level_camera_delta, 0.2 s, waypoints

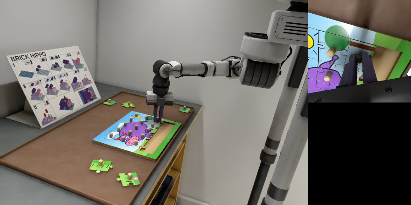R 61 446 992, 1 100 0, 99 -1 13, 11. Base. Camera 482, 4 35 94, 99 -10 0

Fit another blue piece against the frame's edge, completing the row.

R500501500500500500516 B500500500
